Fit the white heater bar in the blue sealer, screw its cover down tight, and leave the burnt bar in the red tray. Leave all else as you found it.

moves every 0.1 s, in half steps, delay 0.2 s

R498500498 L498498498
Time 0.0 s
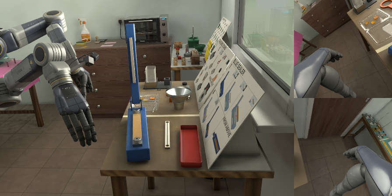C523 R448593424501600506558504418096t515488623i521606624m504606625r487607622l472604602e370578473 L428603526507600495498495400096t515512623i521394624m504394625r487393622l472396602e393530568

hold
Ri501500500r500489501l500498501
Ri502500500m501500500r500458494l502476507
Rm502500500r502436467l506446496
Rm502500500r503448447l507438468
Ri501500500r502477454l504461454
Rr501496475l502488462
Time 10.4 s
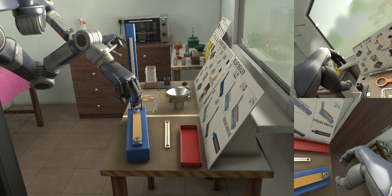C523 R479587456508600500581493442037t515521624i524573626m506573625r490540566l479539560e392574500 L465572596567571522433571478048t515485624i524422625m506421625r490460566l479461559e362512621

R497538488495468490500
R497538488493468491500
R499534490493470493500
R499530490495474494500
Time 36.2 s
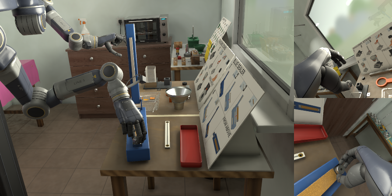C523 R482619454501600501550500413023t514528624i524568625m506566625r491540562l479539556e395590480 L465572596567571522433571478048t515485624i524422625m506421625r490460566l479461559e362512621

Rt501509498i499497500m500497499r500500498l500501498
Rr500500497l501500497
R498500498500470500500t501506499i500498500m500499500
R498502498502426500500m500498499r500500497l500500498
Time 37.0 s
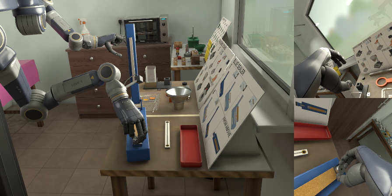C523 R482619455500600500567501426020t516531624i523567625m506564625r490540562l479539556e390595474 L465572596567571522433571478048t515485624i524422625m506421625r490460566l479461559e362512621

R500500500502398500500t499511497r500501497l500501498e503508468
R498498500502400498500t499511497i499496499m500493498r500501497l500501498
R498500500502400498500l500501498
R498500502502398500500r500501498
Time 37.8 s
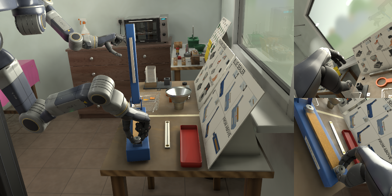C523 R483619454500600500580501560019t514531624i523566625m506564625r490542557l478541551e401596462 L465572595567571522433571478048t515485624i524422625m506421625r490460566l479461559e362512621

R496498500502418500500t501508498i500499500m500496499r500501500
R496498500500502502500t500502500i500501500m500499500r501500500
R494500503498576502500t500499500i500501500m500501500
R494500503500604500500t500498500i500503500m500503500r500499500
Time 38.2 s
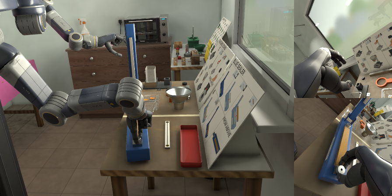C523 R483619454501600501507499600019t514530624i523565625m506563625r490543556l478541551e419589457 L465572595567571522433571478048t515485624i524422625m506421625r490460566l479461559e362512621

R496500498500610500500t501499499e403534519
R498500496500610500500i499500500
R500500496500606500500i500498500
R500500496498602498500i500498500m500500499
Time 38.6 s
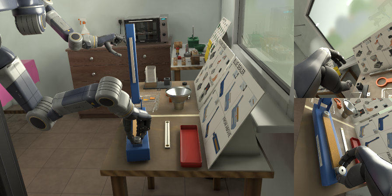C523 R482619455499600500569500573025t513528624i523567625m506567625r490542556l478541551e403596462 L464572596567571522433571478048t515485624i524422625m506421625r490460566l479461559e362512621

R500498496498600498500e449508497
R500498498500600498500
R500498498500602498500
R500500498500604500500
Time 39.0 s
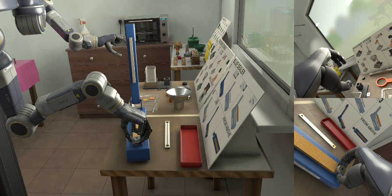C523 R482619454499600500600501502024t513528624i523566625m506567625r490542556l478541551e387600460 L465572596567571522433571478048t515485624i524422625m506421625r490460566l479461559e362512621

R498500498500606500500t502500501i500502501m500499501r500499507l501498506
R498498500498608500500t502503501m500496501r500498510l501498508
R498498500498606502500e564442586
R500496498498572500500t501505500m500495500
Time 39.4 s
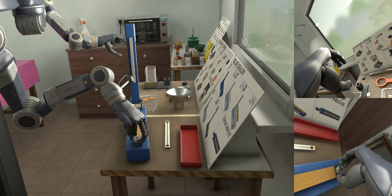C523 R483619454500600501578501438024t513528624i523566625m506567625r490542556l478541551e389596471 L465572596567571522433571478048t515485624i524422625m506421625r490460566l479461559e362512621

R500498498500528500500t500501500i500498500m500499500
Rt501505498i500496499m500496498r500501499
Rt502510497i500494498m500494497r500500497l500500498
Rt502514496i500493498m499493497
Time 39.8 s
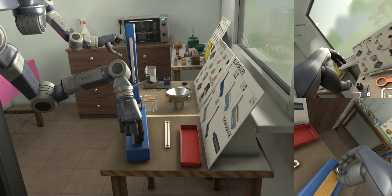C523 R483619455501600500526500404022t515529625i523568626m506564626r490540566l479539559e399588483 L465572596567571522433571478048t515485624i524422625m506421625r490460566l479461559e362512621

Ri499495499r500500497l501500497
R500498498500482500500t501509498i499497500m500496499r500500497
R500500498500440500500r500500497l501501498
R500500496500406500500i500497499r500500497l500500498
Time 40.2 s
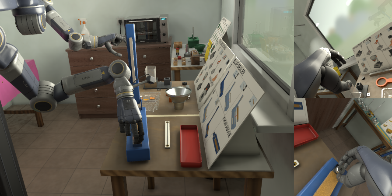C523 R483619455500600500526500403019t515530624i524565625m506563625r490540563l479539557e399588483 L465572596567571522433571478048t515485624i524422625m506421625r490460566l479461559e362512621

R500498498500394500500t501510497m500495498r500500497l500500498
R500500498502392500500t501511497i500496499l500500498
R500500498502394500500t500512496m500494497r500501497l500501498e478524438
R500498500500398498500i499495499l500501498
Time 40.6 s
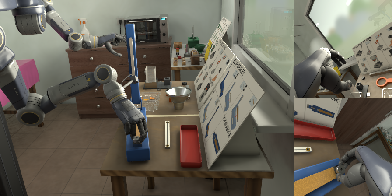C523 R483619454499600500577500436019t515530624i524565625m506563625r491540560l479540554e389596470 L464572596567571522433571478048t515485624i524422625m506421625r490460566l479461559e362512621

R498500500502400498500
R498500500502400500500r499501499l500501499
R498500502502398500500
R498500502502396500500e586476516
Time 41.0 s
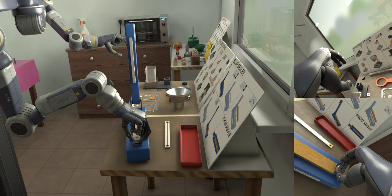C523 R483619454500600500599500510018t515531624i524565625m506563625r491541557l479541552e388600460 L465572596567571522433571478048t515485624i524422625m506421625r490460566l479461559e362512621

R498498502500394500500r500502499l500501499
R496498502500392500500
R496498502502392500500
R496498500502402500500t501510498i500497499m500496499
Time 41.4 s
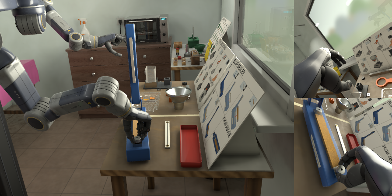C523 R483619454500600500562500578018t514530624i523564625m506563625r490542557l478542551e406595462 L465572595567571522433571478048t515485624i524422625m506421625r490460566l479461559e362512621

R496498500500476500500t500504500i500499500m500499500e520490498
R496500502498560500500t500499500i500501500m500501500r500499500
R494500503498600500500t500498500i500502500m500502500
R496500498500608500500t501498500i500503500m500503500e408534523
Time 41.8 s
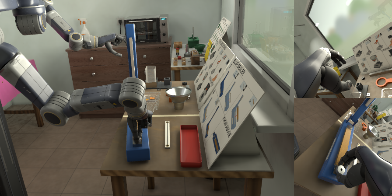C523 R483619454500600500512500599019t514530624i524564625m506563625r490543556l478542551e419590458 L465572595567571522433571478048t515485624i524422625m506421625r490460566l479461559e362512621

R498500496500608500500t501499499
R500500496500606500500
R500500496500602498500m500500499
R500498498498600498500e441510493
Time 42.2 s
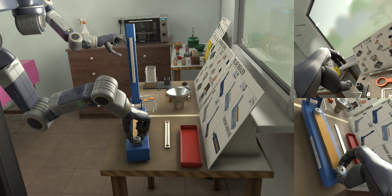C523 R482619455499600500579501562025t514527624i524567625m507567625r490542556l478542551e400597462 L464572596567571522433571478048t515485624i524422625m506421625r490460566l479461559e362512621

R500498498498600498500
R500498498500600498500
R500500498500604500500m500501500r500499502l500499501
R500500500500606502500t501500501i500501500m500501501r500499506l501497503e530468584
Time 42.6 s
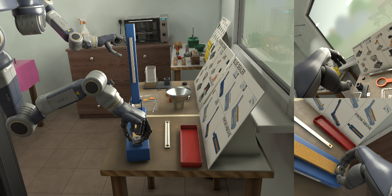C523 R483619454500600500599500489026t514526623i524567625m507567624r490542556l478542551e386599461 L465572595567571522433571478048t515485624i524422625m506421625r490460566l479461559e362512621

R498500500498608500500t501502501i500496500m500497501r500498510l501497509
R498500500498608500500t501503501r500499508
R498496500498584500500t501504500i500495500m500495500
R498496498498540502500t500505500m500495500
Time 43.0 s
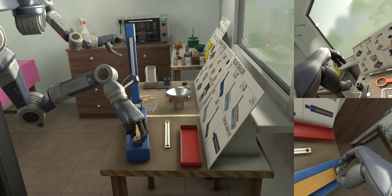C523 R483619454500600501560501420026t514526624i524567625m507567625r490540561l479539554e392593476 L465572596567571522433571478048t515485624i524422625m506421625r490460566l479461559e362512621

Rt501500500i500499500m500499500
Rt501505499i499497499m500497498r500500499l500500499
Rt501510497i499495498m499495497r500500497l500500498
Rt501514496i499494498m499494497l501500497
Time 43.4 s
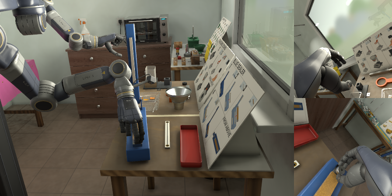C523 R483619455500600500526500403021t515528625i524564626m507564626r490540566l479539560e399587483 L465572596567571522433571478048t515485624i524422625m506421625r490460566l479461559e362512621

R498498498500492500500r500500497
R498500498502454500500i499493498m500494498r500500497l501501497
R500500498502414500500r500500497
R498498498500396500500r500500497l500500498e445544431
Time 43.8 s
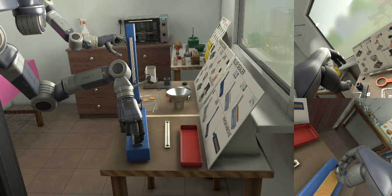C523 R483619455500600500528500404019t515530624i524564625m506563625r490540563l479539557e398588483 L465572596567571522433571478048t515485624i524422625m506421625r490460566l479461559e362512621

R498498498500392498500r500500497l500500498
R500500500502394500500
R500498500502396500500t499512497r500501498l500501498
R498498500502398500500
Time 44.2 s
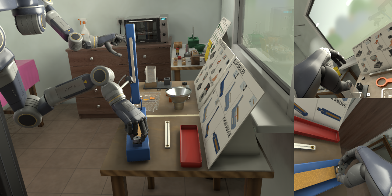C523 R483619454500600500586500448018t516530624i524563625m506563625r491540560l479539554e387597468 L464572595567571522433571478048t515485624i524422625m506421625r490460566l479461559e362512621

R498500500502400498500
R498500500502400498500r499501499l500501499e557488513
R498500500500398500500
R498500502500396500500
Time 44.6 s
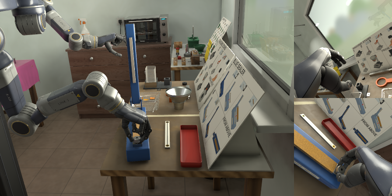C523 R483619454499600500597501524018t515530624i524563625m506563625r491541558l479540552e390599460 L465572596567571522433571478048t515485624i524422625m506421625r490460566l479461559e362512621

R498500500502394500500r500501499l500501499
R498500500502392500500
R498500500500392500500i499495499m500495499e586462474
R498498500500450500500t500506498i500498499m500498499
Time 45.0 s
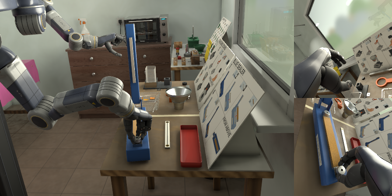C523 R483619455500600500560500580018t514529624i524562625m506563625r490541557l478541552e409594461 L465572596567571522433571478048t515485624i524422625m506421625r490460566l479461559e362512621

R498498500500538500500t499500500i500501500m500501500r500499501l500499501
R496500500500592500500t499498500i500501500m500502500
R496500500500608500500t500498500i500503500m500503500e410534526
R498500498500608500500t501498500i500504500m500503500
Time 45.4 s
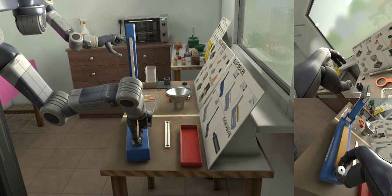C523 R483619455500600500523500597020t514528624i524563625m506563625r490542556l478542551e416591459 L465572595567571522433571478048t515485624i524422625m506421625r490460566l479461559e362512621

R500500496500606500500t501498500i500503500
R500500496498602498500m500502500
R500500498498600498500i500501500r500500503l501499502e433512492
R500498498500600498500t501500500m500501500r500500504l501499504
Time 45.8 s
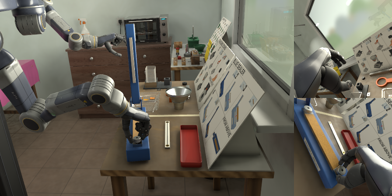C523 R483619455499600501587501550026t514525624i524566625m506566625r490541557l478541552e396598462 L464572596567571522433571478048t515485624i524422625m506421625r490460566l479461559e362512621

R500498498500600500500m500501500r500499503l500499503
R498500498500602500500i500501500r500501504
R498500500498606500500r500501504l500500502e521472576
R498500498498608502500t500506500i500496500m500495500r500500505l501499504
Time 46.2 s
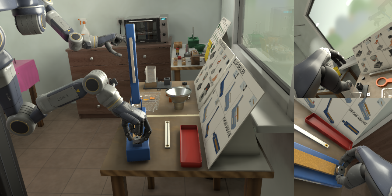C523 R483619455500600501597500475028t515525625i524567625m506568625r490541561l479540555e386599463 L465572596567571522433571478048t515485624i524422625m506421625r490460566l479461559e362512621

R498500500498608502500l501499504
R500498498498596500500m500495500
R500496498498554500500t501500500m501500500
Rt501505499i499499500m500497499r500500499
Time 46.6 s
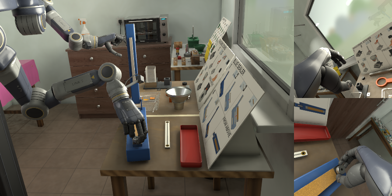C523 R483619455500600501548501412022t515528625i524565625m506565625r490541566l479539559e394591480 L465572596567571522433571478048t515485624i524422625m506421625r490460566l479461559e362512621

Rt502510497i499497499m500495498r500500497l500500498
Rt502514496i499495499m499493497l501500497
R498500498500486500500t501509497i499497499m500496498r500500497
R498500498500446500500t501508498r500500497l501501497
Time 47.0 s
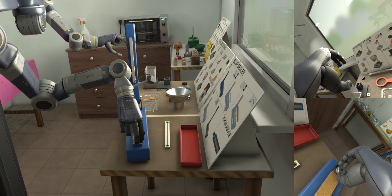C523 R483619455500600500526500403021t515529625i524564625m507565626r490540566l479539559e399587484 L465572596567571522433571478048t515485624i524422625m506421625r490460566l479461559e362512621

R498500498502408500500
R498498496502394500500t500508498r500500497l500500498e447544429
R498498498500392500500r500500497l500500498
R500500498500394500500t499510498i500496499m500496499l500500498
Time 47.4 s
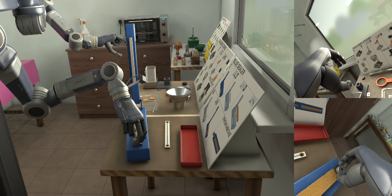C523 R483619455500600500552500415019t515530624i523564625m506564625r490540562l479539556e392593476 L465572596567571522433571478048t515485624i524422625m506421625r490460566l479461559e362512621

R500498498500398500500t499511497i500495499m500495498r500501497l500501498
R498498500502400500500t499512497l500501498
R498500500502400500500
R498500500502400500500t500513496i499494498m499494498r499501499l500501499e566486514
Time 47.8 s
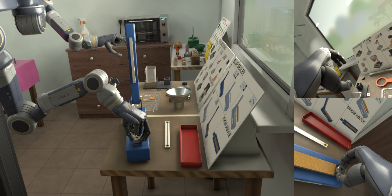C523 R483619455499600499599501490019t516530624i524564625m506564625r491541559l479540553e387599462 L465572595567571522433571478048t515485624i524422625m506421625r490460566l479461559e362512621

R498500500502398500500
R500500500502394500500
R500498500502392498500i499496499r500501499
R498498500502392498500
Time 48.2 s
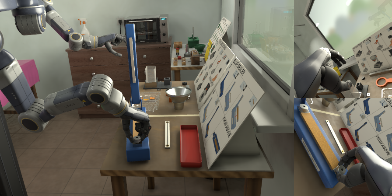C523 R483619455499600500584501554018t515530624i524563625m506564625r490542557l479541551e400597463 L465572595567571522433571478048t515485624i524422625m506421625r490460566l479461559e362512621

R498498500500398500500t500512497m501496499
R498498500500466500500t500505499i500499500m500498500
R498500502500554500500t500499500i501500500m500501500r500499500e464514521
R498500502500598500500t500498500i500501500m499502500
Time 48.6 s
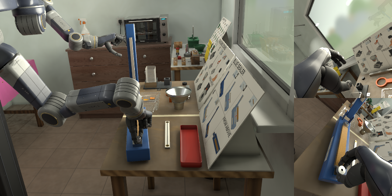C523 R483619454500600500509500600018t515530624i523563625m506563625r490542556l478541551e419590457 L465572595567571522433571478048t515485624i524422625m506421625r490460566l479461559e362512621

R496500500500608502500t500498500i500503500m500503500
R498500498500608502500m500503500
R500500496498606500500i500501500e406526501
R500500496498604498500t500499500r500500501
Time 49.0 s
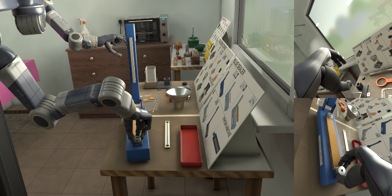C523 R483619455500600501562500578023t514527625i524564625m505565625r490542556l478541551e406595462 L464572596567571522433571478048t515485624i524422625m506421625r490460566l479461559e362512621

R500500498498600498500i500501500m500501500r500499502l500499501
R500498498500600498500i500502500r500499506l500498505e465504507
R500498498500602500500m501501500r500499505l500499504
R498500498498604500500i500502500l500499503
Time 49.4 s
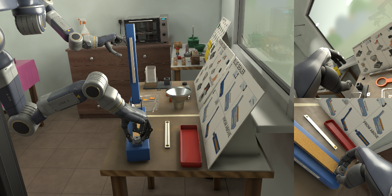C523 R483619455499600500599501510025t514526625i524566625m506567625r490541557l478541552e388599460 L465572596567571522433571478048t515485624i524422625m506421625r490460566l479461559e362512621

R498500498498606500500t501500500r500500502l500500502
R498500498498608500500t501506500i500496500m500495500r500500504l501499504
R498498500498608502500i500496500
R498496500498586500500m500495500e558446567
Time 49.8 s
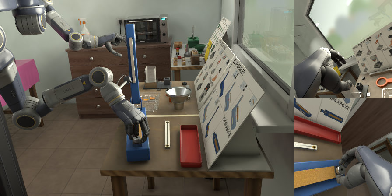C523 R483619455500600501577500436027t515526625i524568625m506568625r490540562l478539556e389596471 L465572596567571522433571478048t515485624i524422625m506421625r490460566l479461559e362512621

R500496498498544500500t500501500i500501501m500499500
Rt501505499i499499500m500497499
Rt501510497i499496499m500495498r500500497l500501498
Rt502514496i499494498m500493497l501500497
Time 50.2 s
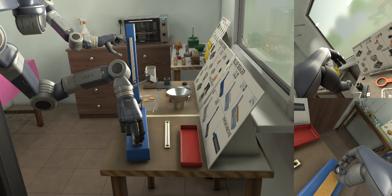C523 R483619455501600500526500404021t515529625i524565625m506565626r490540566l479539559e399587484 L465572596567571522433571478048t515485624i524422625m506421625r490460566l479461559e362512621

R498500498500478500500
R498500498500436500500t501510497i500496499m499495498r500500497l501500497
R498500498502404500500r500500497
R498500496502394500500m500495498l500500498
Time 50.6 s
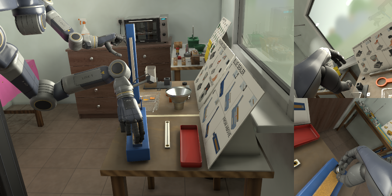C523 R483619455500600500532500405019t516530624i523564625m507564625r490540563l479539557e397588483 L465572596567571522433571478048t515485624i524422625m506421625r490460566l479461559e362512621

R500500498500392500500r500500497l500500498
R500500498500394500500t499511497i499495499m500494498l500500498
R500500498502398500500t499514496i499495499m500493498r500501497l500501498
R498500500502400500500e523502486
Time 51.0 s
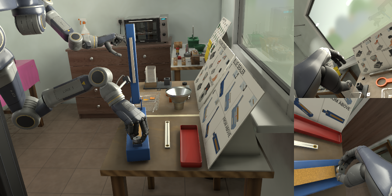C523 R483619455500600500584500446018t516531624i524564625m506564625r490540560l479539555e387598467 L464572595567571522433571478048t515485624i524422625m506421625r490460566l479461559e362512621

R498500500502400500500m500494498l500501499
R498500500502400500500r499501499l500501499
R498498500502398498500
R500498500502394498500e597470501
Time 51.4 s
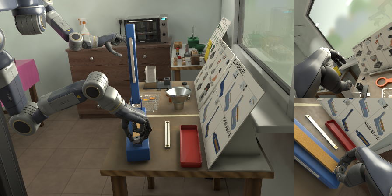C523 R483619454499600500595501531018t515531624i524564625m506564625r491541557l479540552e392598462 L465572596567571522433571478048t515485624i524422625m506421625r490460566l479461559e362512621

R500496500500396500500t502513496r500501499l500501499
R498496500500412500500
R498496500502432500500
R498496500500440500500
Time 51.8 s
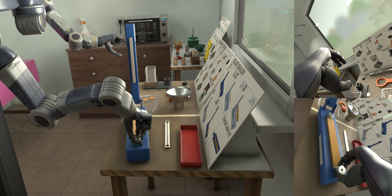C523 R483619454500600500544500590018t514530624i524563625m506564625r490542557l478541551e411593461 L465572595567571522433571478048t515485624i524422625m506421625r490460566l479461559e362512621

R498496500500452500500e531488471
R498498500500476500500
hold
Rt500510498i499497499m500495498r500501499
